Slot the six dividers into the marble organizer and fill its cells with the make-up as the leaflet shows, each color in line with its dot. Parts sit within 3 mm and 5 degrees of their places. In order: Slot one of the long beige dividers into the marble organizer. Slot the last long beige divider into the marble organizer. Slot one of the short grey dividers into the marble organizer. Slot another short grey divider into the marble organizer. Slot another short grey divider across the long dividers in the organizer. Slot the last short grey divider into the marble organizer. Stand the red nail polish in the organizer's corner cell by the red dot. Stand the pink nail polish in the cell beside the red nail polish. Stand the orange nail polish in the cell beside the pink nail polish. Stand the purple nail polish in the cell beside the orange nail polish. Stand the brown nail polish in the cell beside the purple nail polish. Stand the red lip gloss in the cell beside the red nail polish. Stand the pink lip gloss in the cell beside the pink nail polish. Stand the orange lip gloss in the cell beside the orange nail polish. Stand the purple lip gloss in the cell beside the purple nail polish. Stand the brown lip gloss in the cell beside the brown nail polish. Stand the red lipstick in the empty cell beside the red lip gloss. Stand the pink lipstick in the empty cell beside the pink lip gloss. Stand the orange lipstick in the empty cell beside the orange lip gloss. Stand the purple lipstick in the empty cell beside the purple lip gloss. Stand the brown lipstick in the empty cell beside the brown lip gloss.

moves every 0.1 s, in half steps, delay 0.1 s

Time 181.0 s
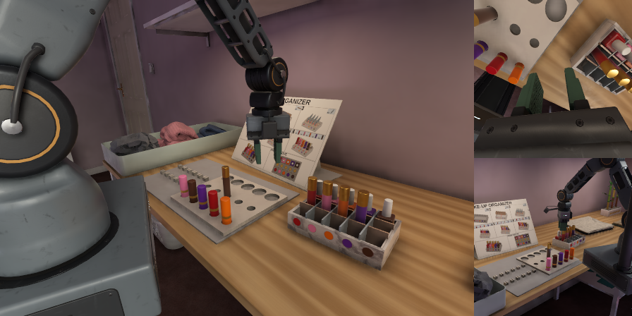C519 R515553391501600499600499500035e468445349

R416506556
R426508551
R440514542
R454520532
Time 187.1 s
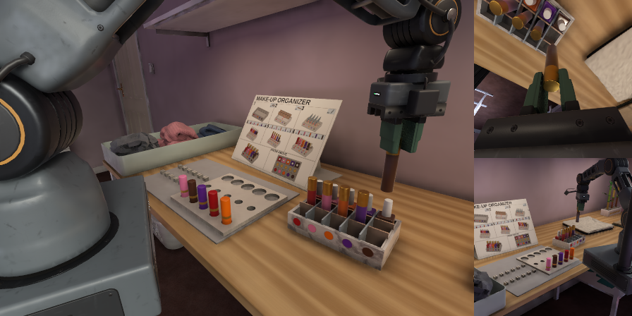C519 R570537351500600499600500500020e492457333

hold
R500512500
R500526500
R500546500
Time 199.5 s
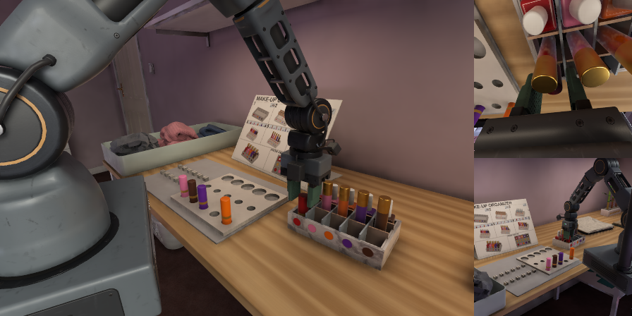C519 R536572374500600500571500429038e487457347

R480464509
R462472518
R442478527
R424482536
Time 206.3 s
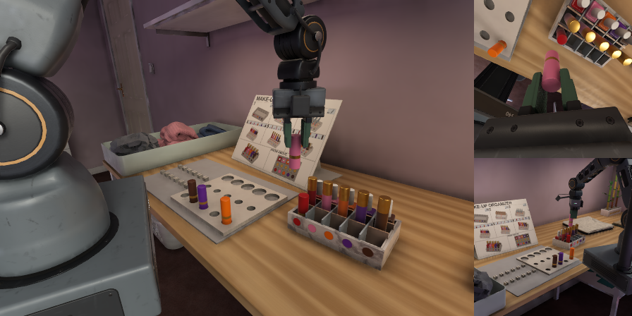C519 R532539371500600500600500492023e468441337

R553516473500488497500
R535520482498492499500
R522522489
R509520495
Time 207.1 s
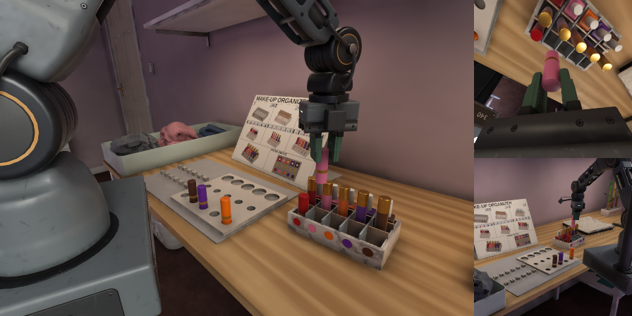C519 R543545365500600499600500500023e478446337

hold
R500512500
R500526500
R500546500
R500560500
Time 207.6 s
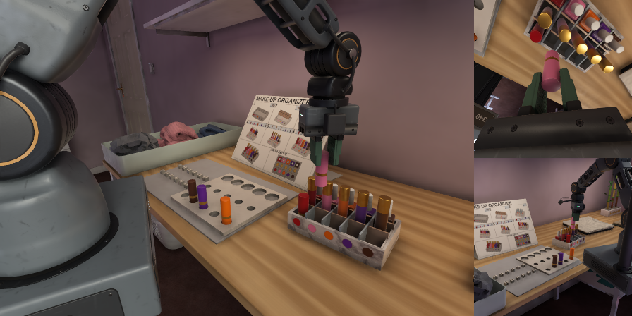C519 R543547365500600499600500500023e479447338

R500572500501500498500
R500574500
R498572499
R500564500
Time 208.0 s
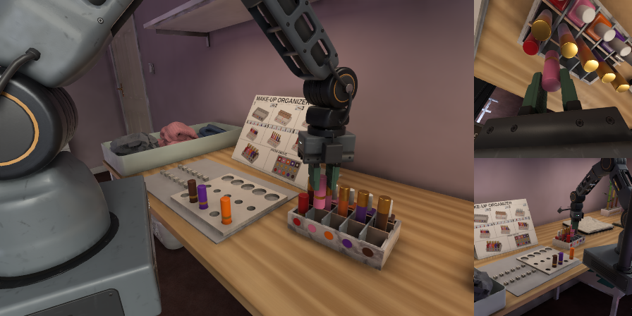C519 R543562365500600500600500500023e486453341

R500548500
R500532500
R500518500
R500512500
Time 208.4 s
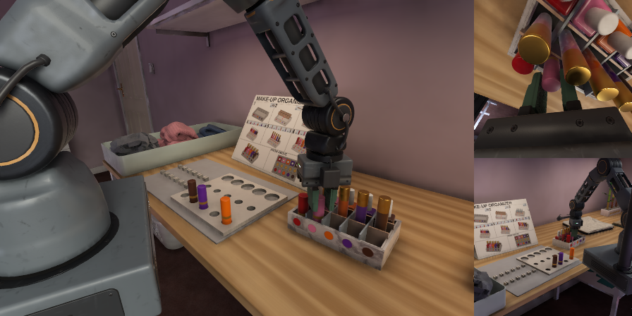C519 R543573365500600500600500500023e491458343

R500506500
hold
hold
R500502500500500500515
hold
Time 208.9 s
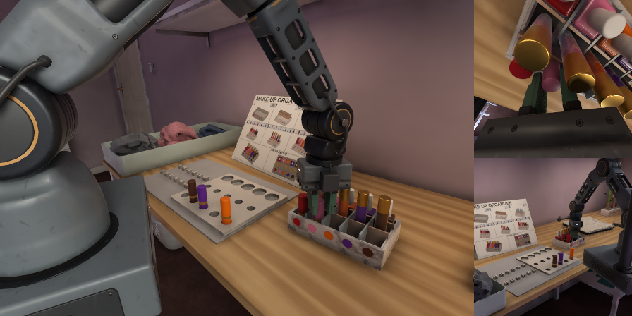C519 R543574365500600500600500500023e491459343

hold
hold
hold
hold
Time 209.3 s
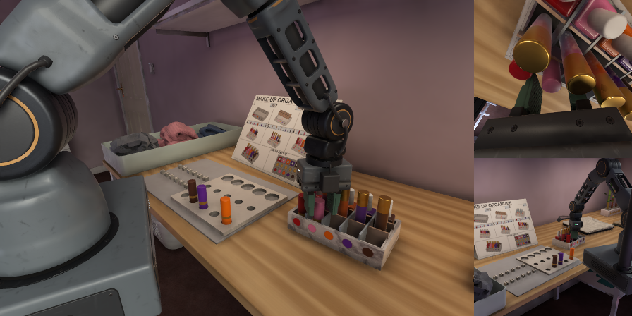C519 R543574365500600500600500500038e491459343

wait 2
R500490500
R500480500
R497470500
R493464502
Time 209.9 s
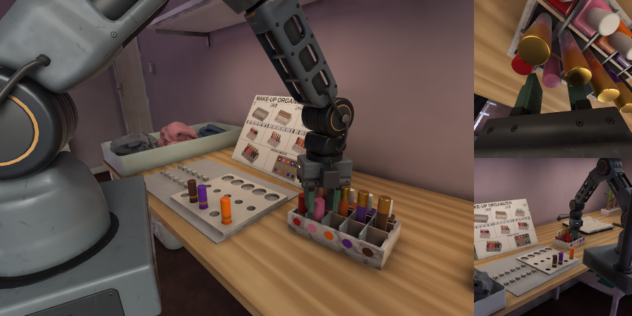C519 R543571365501600500600499500038e490458343

R479462504
R461468507
R439474512
R421480516
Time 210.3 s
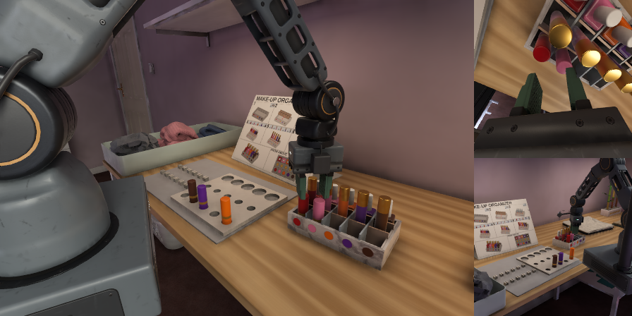C519 R537564366501600500600499500038e485452342

R405484519
R400488519
R397492519
R397496519
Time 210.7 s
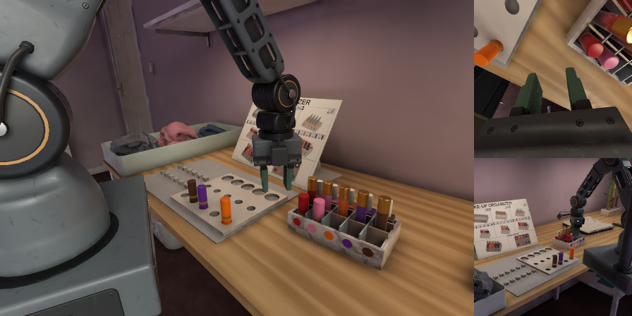C519 R517561370501600500600499500038e473444342

R402500519
R412506516
R429514515
R447520511
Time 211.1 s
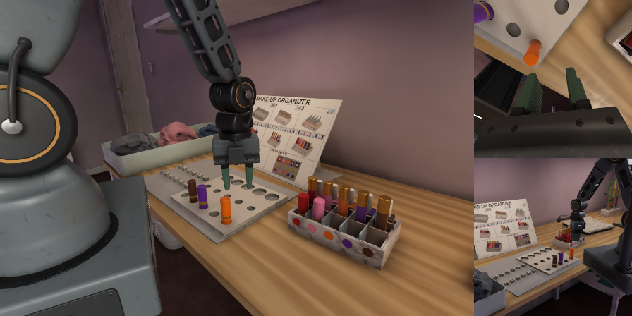C519 R499561374501600500600499500038e463440343

R467524506
R482524503
R493520502
R499514502
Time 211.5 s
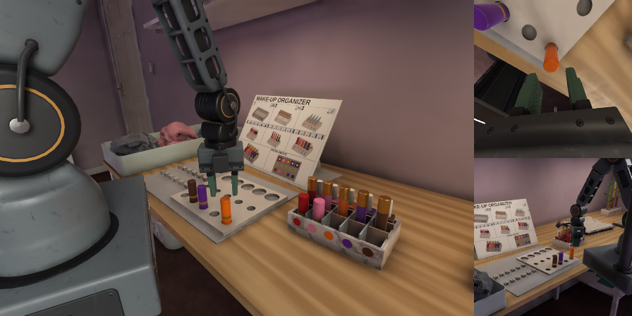C519 R490566375501600500600499500038e462441346

hold
hold
hold
R501510498
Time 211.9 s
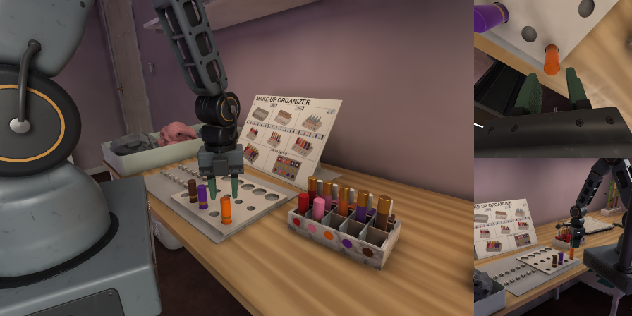C519 R490567375500600500600500500038e463442347

R501522498
R500530500
R500534500
R500528500
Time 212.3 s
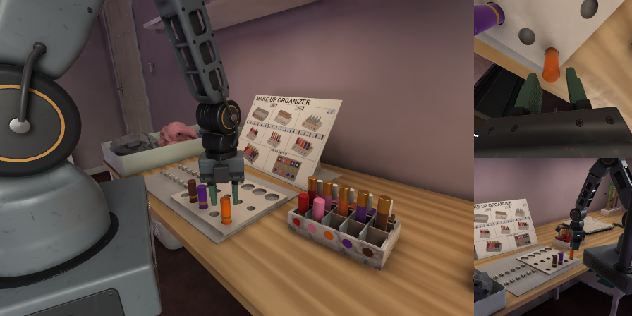C519 R490572375500600500600500500038e465444350

R500518500
R500508500
hold
hold
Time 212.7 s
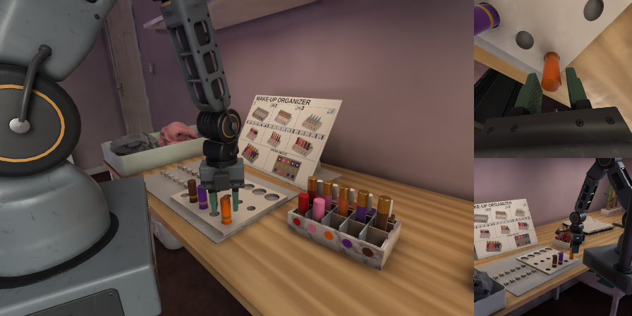C519 R490576375500600500600500500038e468446353

hold
R500500500500500500462
hold
hold
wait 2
